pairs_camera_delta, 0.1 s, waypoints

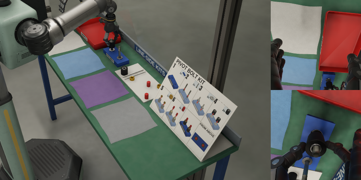R -146 -295 2120, -1 77 64, 61 -51 61, 35, tips 0 -27 145, 23 84 143, 0 25 146, -23 78 145. L -399 -529 2196, 0 77 64, 85 -33 40, 126, tips 0 76 145, 23 -74 147, 0 -74 147, -23 -74 147. Base. Camera 1224, 0 -77 -64

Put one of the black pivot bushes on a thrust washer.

R: position x=+1 y=+6 z=+5 rotation rx=+0.3 ry=+0.3 rz=-0.5 grip=-14 thumb thumb_x=+0 thumb_y=+13 thumb_z=-4 index index_x=+0 index_y=+5 index_z=-3 middle middle_x=+0 middle_y=-20 middle_z=-7 ring ring_x=+0 ring_y=+0 ring_z=+0 | L: position x=+0 y=+0 z=+0 rotation rx=+0.1 ry=+0.0 rz=+0.0
